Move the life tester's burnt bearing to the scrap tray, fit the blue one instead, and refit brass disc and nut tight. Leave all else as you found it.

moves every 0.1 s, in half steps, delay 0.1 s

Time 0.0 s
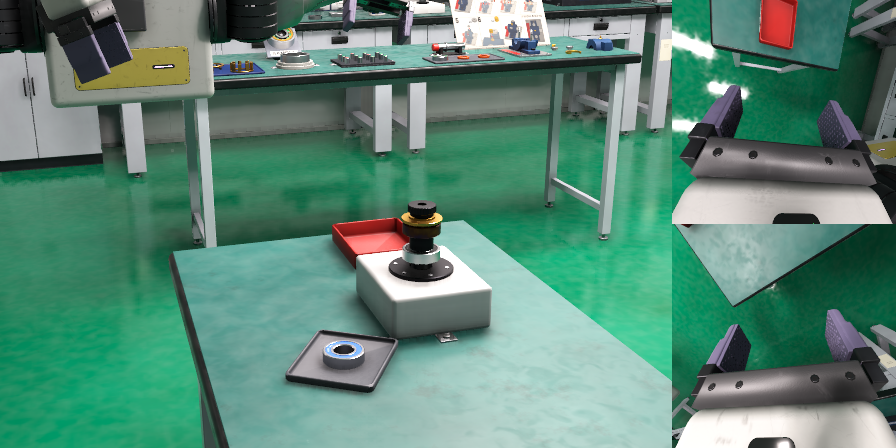C519 R425546533533594500495502400094e338531561 L515551654489580441406473480094e513532760

hold
B502500504
B506500514
B513500529
B519499543
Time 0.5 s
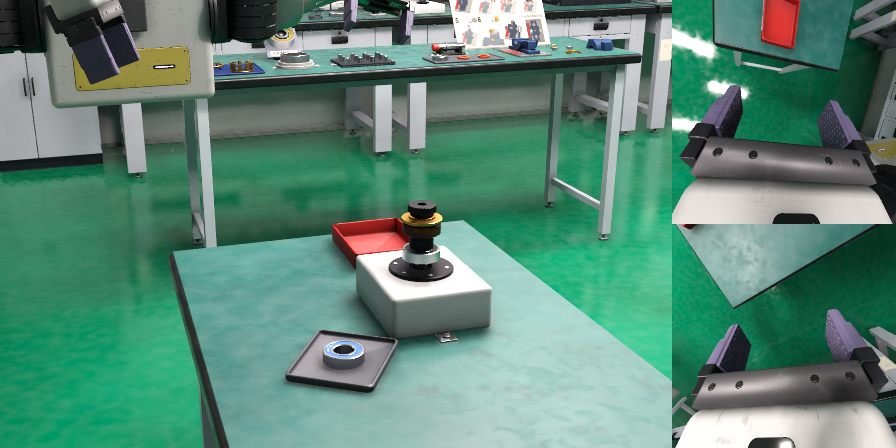C519 R432547532533594502500502400094e344532556 L516551657492580441407473475094e510532762

B524499554
B528498562
B531496568
B532494573
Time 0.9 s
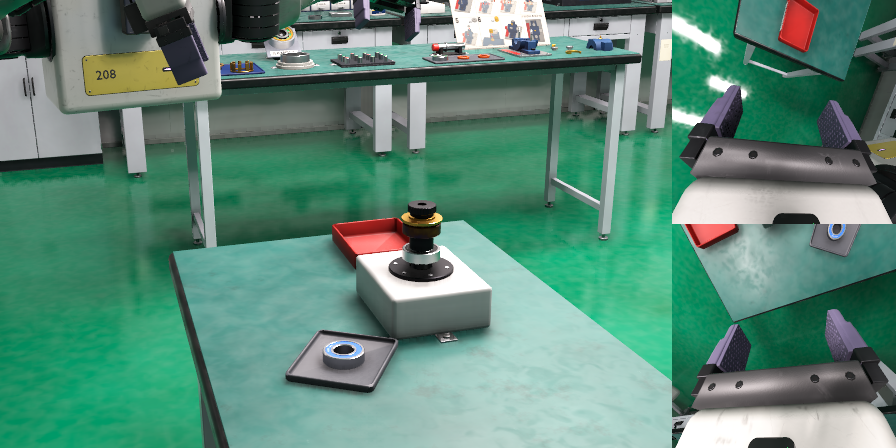C519 R461547529532594508518502402094e370532537 L522551667503580441413473459094e496532770

B532492573
B530491569
B527491563
B522491554
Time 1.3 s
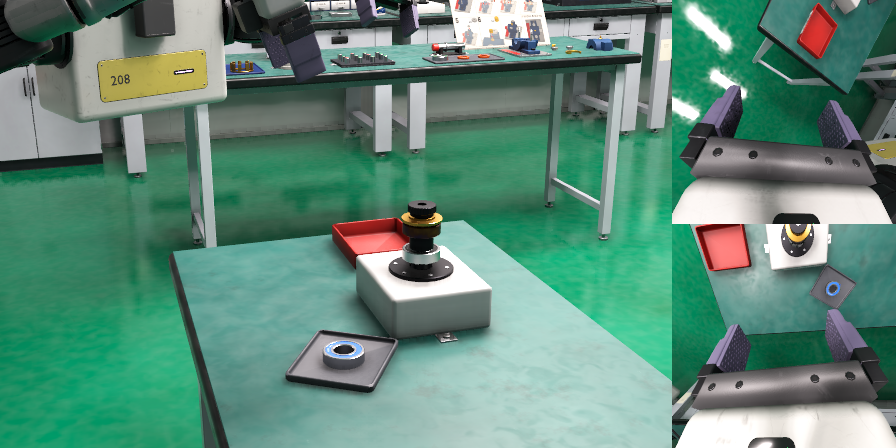C519 R492546531530594514538502408094e402531520 L523551679515580442424473442094e475532775

B517491544
B512494530
B506497516
hold
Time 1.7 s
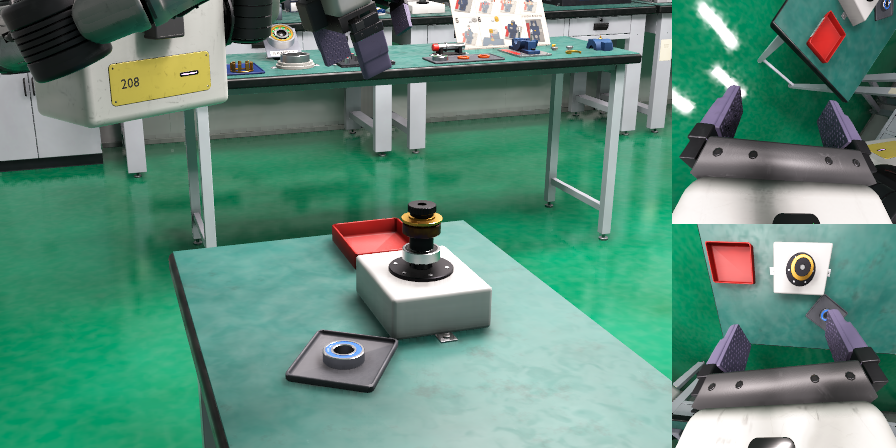C519 R506546535528594517547502412094e417531515 L521551685521580444430473434094e465532775

hold
hold
hold
hold
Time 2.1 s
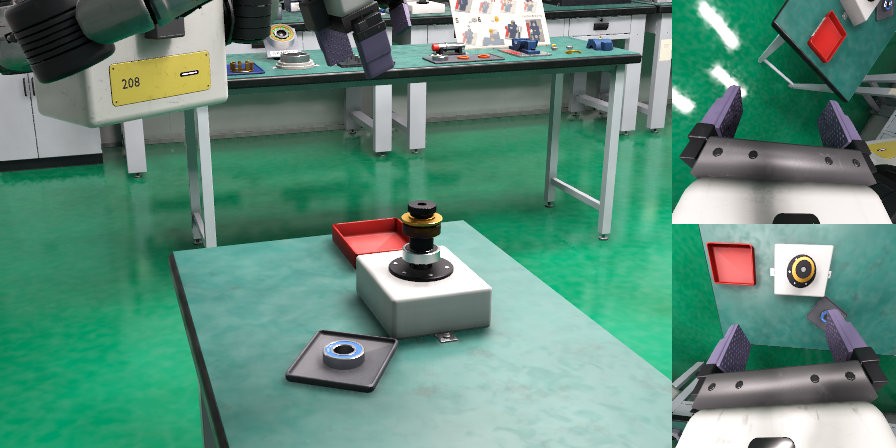C519 R505546535529594517547502412094e416532515 L521551685521580444430473434094e465532775

hold
hold
R504506499501508504460 L516502479499500496478
R510514498503518506460 L532504453499498494500
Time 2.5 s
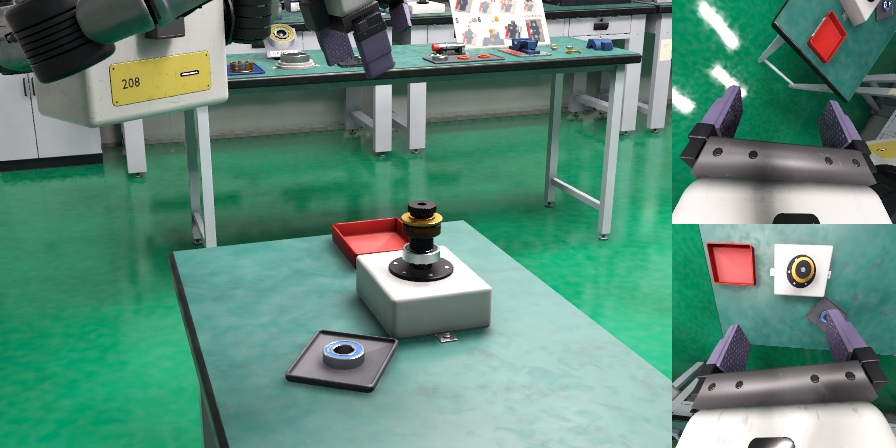C519 R505547535528595517545503411094e417531515 L522551683522580444429473434094e467531775

R516520499505526507460 L544508431498496492500
R518524499506530511500 L549512415498496488500
R518526497504534511500 L545518408498496488500e624502454
R520526498504534511500 L541524405498496488500e626518445
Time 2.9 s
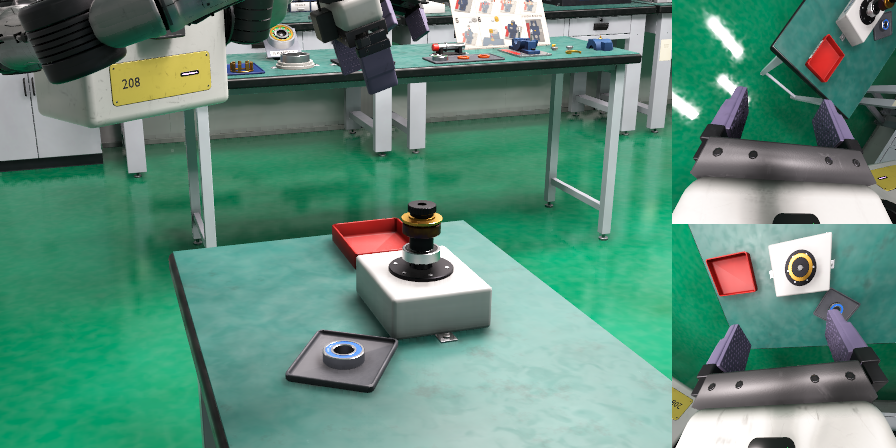C519 R509552535524596515524509403094e421532517 L532554666529578444430478433072e490529768

R518524497504534511500 L534528404497496486500e624532434
R518524499504534509500 L526532403497496486500
R518526499504534509466 L517536409498496488500
R518528499504534509500 L512536414500496488500
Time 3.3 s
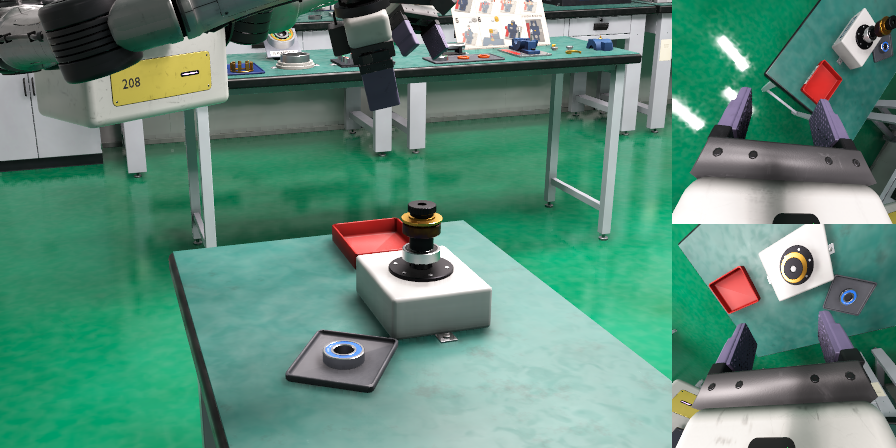C519 R513558534520597512497513401068e425533520 L538561645537574444430483431072e516537752

R518526497502534510500 L512532426500496490500
R518526497502534510500 L516530434498498490500
R516526499502534510500 L525532426498498490500
R516526499502534508500 L531536417500496488500
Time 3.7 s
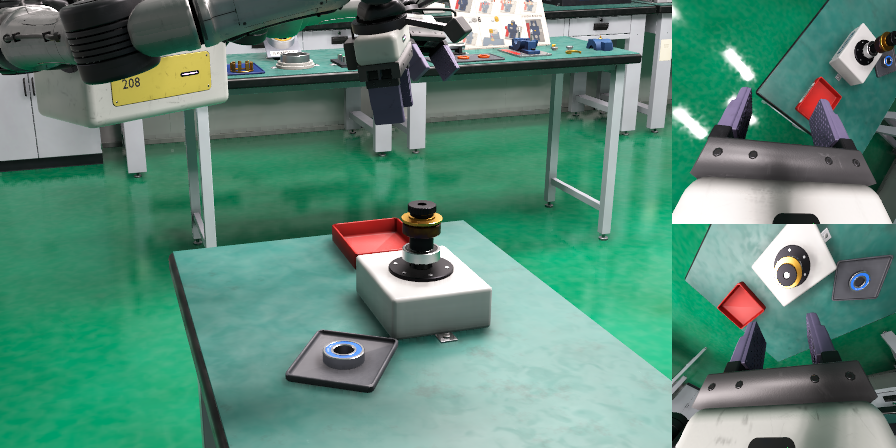C519 R517564534515598510470514405052e430534523 L542568629544571444430488430072e531548735

R518526497502534508500 L534538410500496488500
R516528497502536508500 L533540408498496488500
R514530499500536508500 L532544410500496488500e531548406
R514528499500534508500 L530544415499494486500
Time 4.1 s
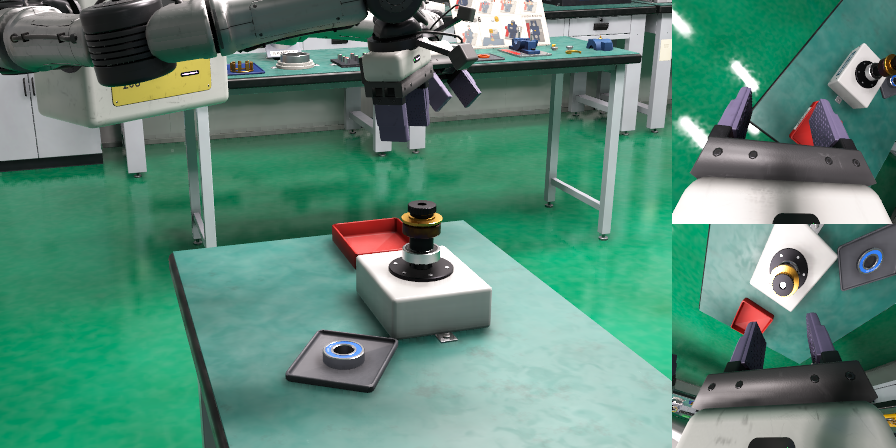C519 R521570533511599507445512417052e435536527 L549577609552566446431494427072e540560714

R514528499500534508500 L531542419499496486500
R514528497500534508500 L528542425500496490500
R512530500499534506500 L522532445498496492500
R510530500499536506500 L514520465499498494500
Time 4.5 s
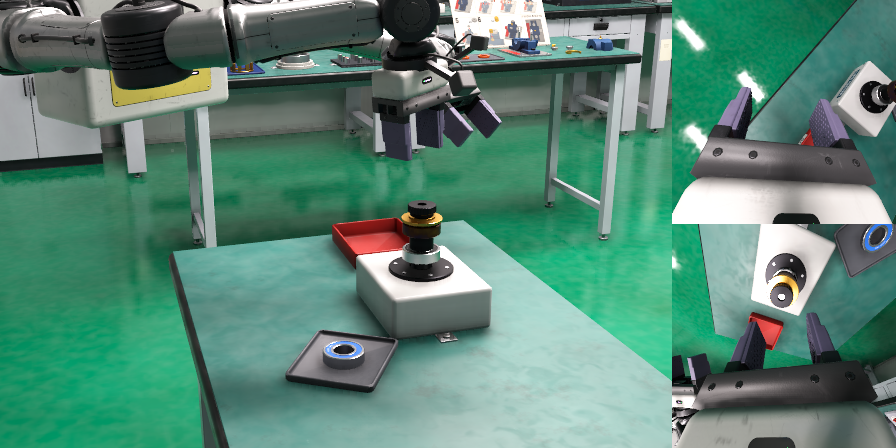C519 R524576533506600504425508434052e439538531 L555585593559561447434499425072e542569697

R508530500497536507500 L507512484
R508530500497534507500 L504504497
R506530499497532507500
R502528498497530505500
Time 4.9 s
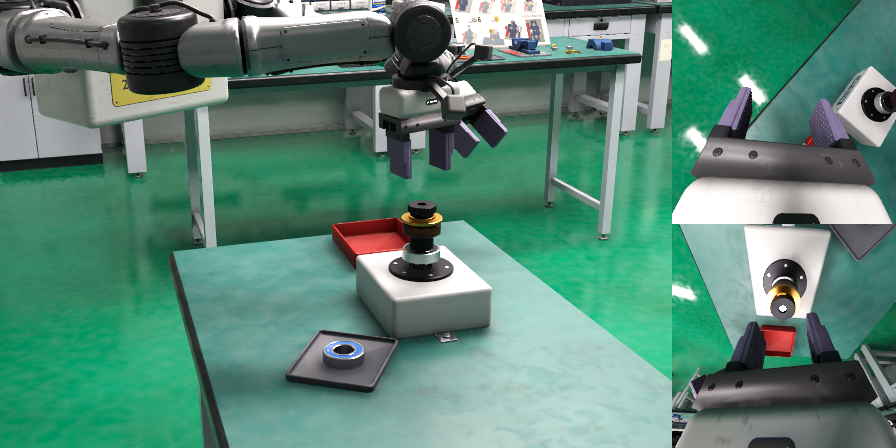C519 R525583533502600501410502456052e443541535 L556587591559561447434500425072e542570695

R500520500499522504500
R500514500498514502500
R502506500500508500500
R500502500500502500500
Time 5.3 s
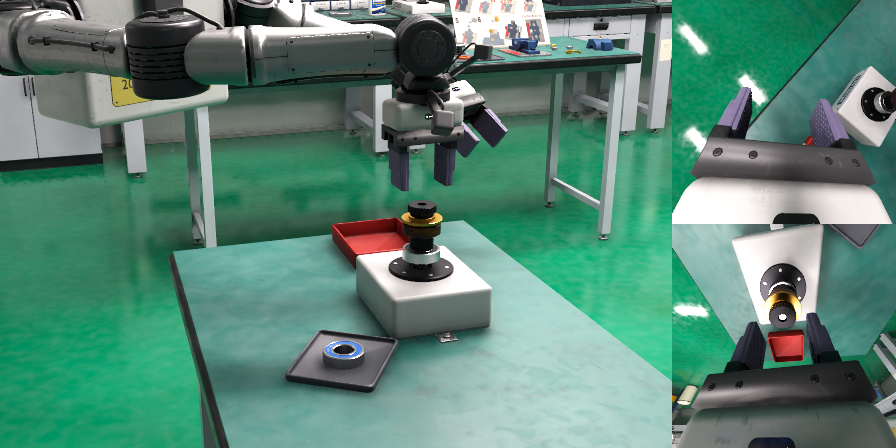C519 R525586533500600500405500468052e444542536 L556587591559561447434500425072e542570696

hold
hold
R501516504
R501532506
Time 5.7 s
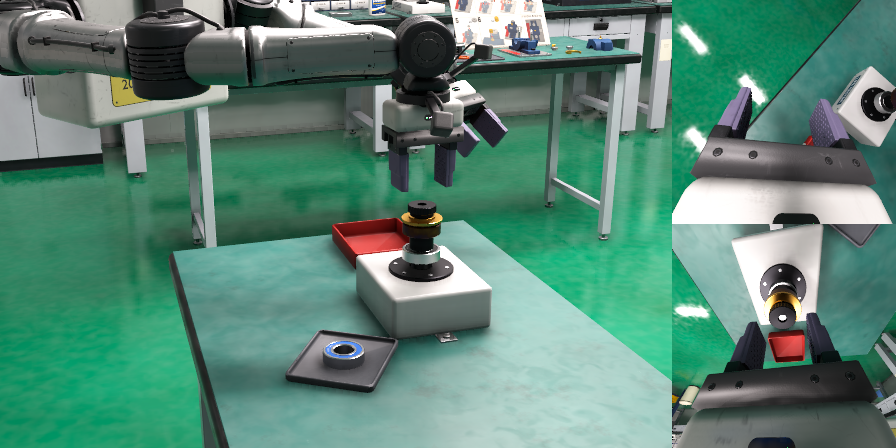C519 R525587533500600500405500468052e444543536 L556587591559561447434500425072e542570696

R499536506
R499530504
R500528500
R500522500
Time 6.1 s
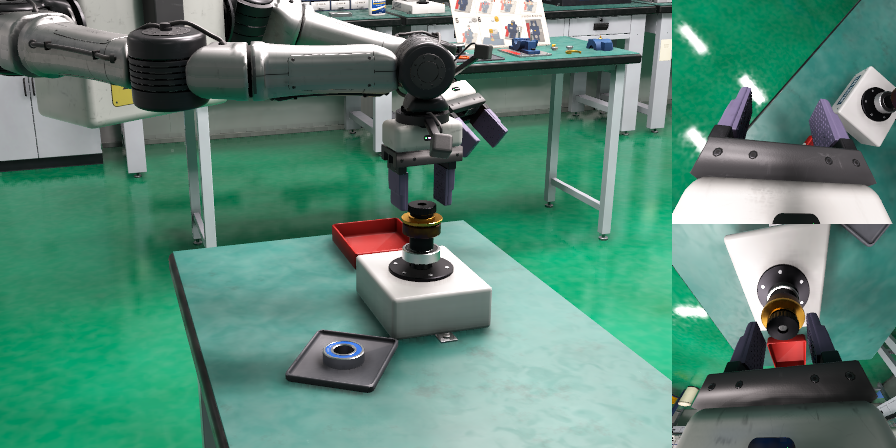C519 R525595534500600500405500468052e444547536 L556587591559561447434500425072e542570696

R500512500
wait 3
R500500500500500500460
R500500500500500500460
R500500500500500500460
hold
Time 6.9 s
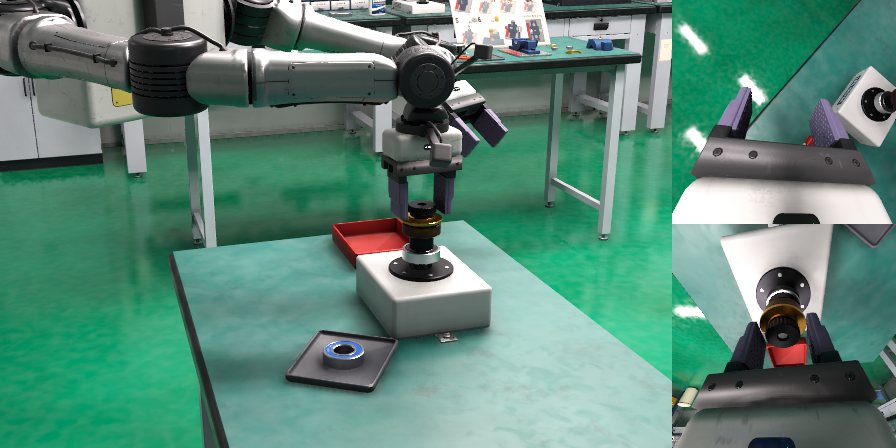C519 R525596534500600500405500468052e444548536 L556587591559561447434500425072e542570696

hold
R500500500500500500460
R498500500500500500490
R498500500500500502490
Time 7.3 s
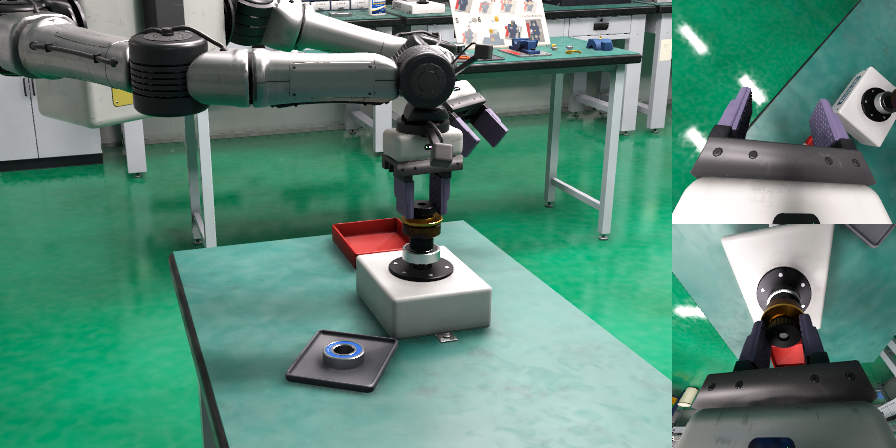C519 R526596534500600500405500468037e444548536 L556587591559561447434500425072e542570696

R498500500500478502490
R498500498500438500500
R498500498500408500500
R500500500500400500500
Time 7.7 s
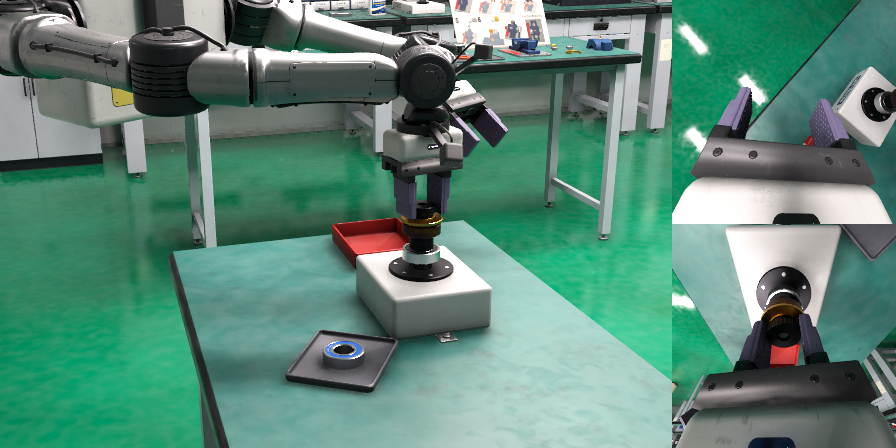C519 R525596534500600500419500441036e444548536 L556587591559561447434500425072e542570696

R500500500500398500500
R500500500500398500500
R500500500500398500500
R500500500500398500500
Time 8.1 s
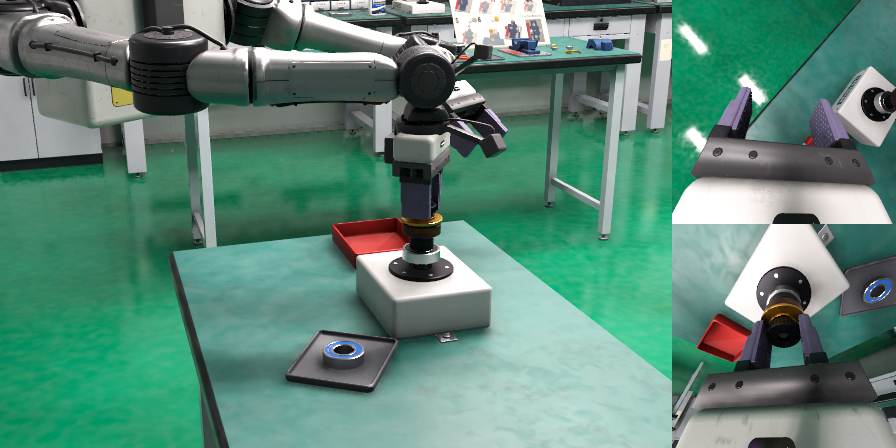C519 R525596534500600500482500402036e444547536 L556587591559561447434500425072e542570696

R500500502500398500500
R500500502500400500500
R500500502500400500500
R500500502500400500500
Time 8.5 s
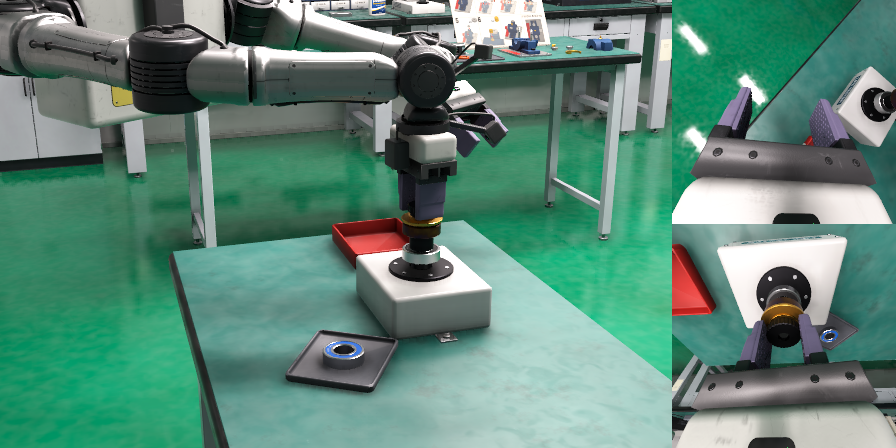C519 R525596533500600500555500417036e444547536 L556587591559561447434500425072e542570696

R501500504500398500500
R499500504500398500500
R499500504500400500500
R499500504500400500500
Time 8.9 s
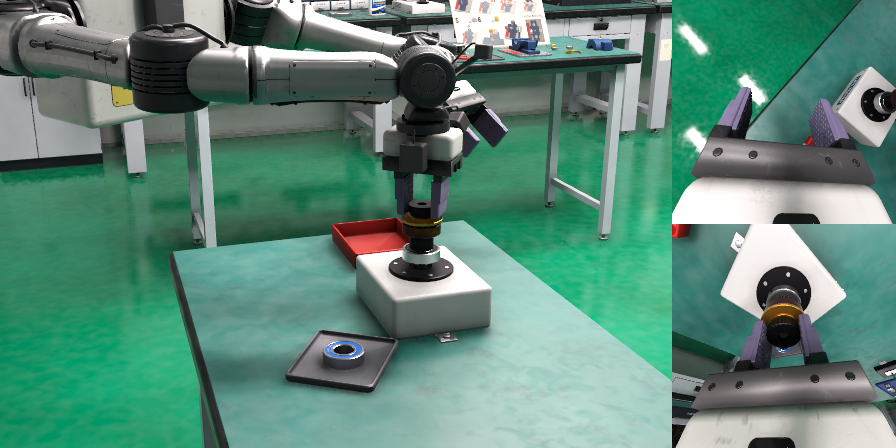C519 R526596533500600500598500478036e444547536 L556587591559561447434500425072e542570696

R499500504502400500500
R497500505500398500500
R497500505500398500500
R497500505502400502500
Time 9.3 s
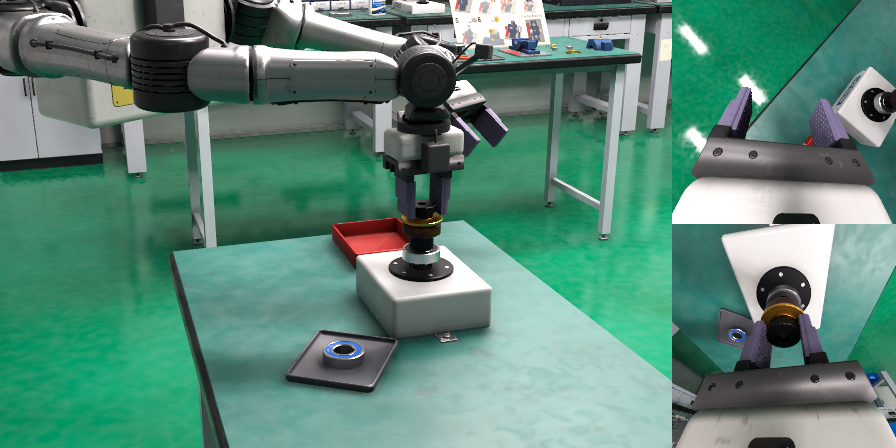C519 R526596533500600500586500551036e444547536 L556587591559561447434500425072e542570696

R497500505500400502500
R496500503500398502500
R494500503500420502500
R494500503500462502500
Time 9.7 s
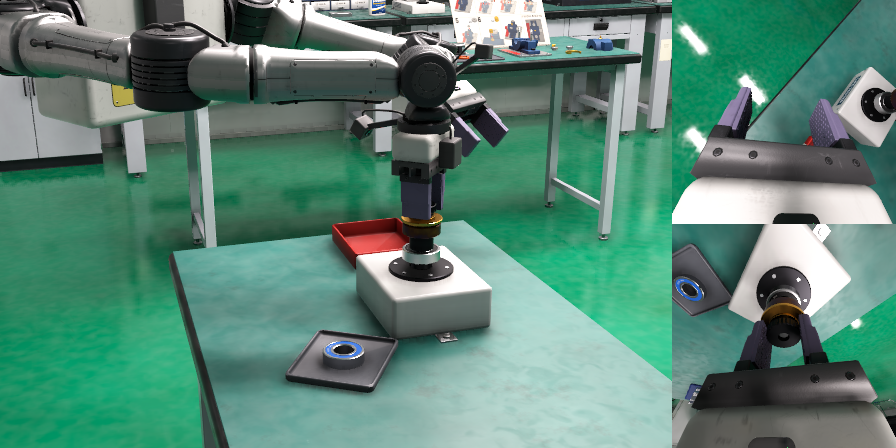C519 R526596534500600500529500596036e444546536 L556587591559561447434500425072e542570696

hold
hold
R498502500500500500500
hold
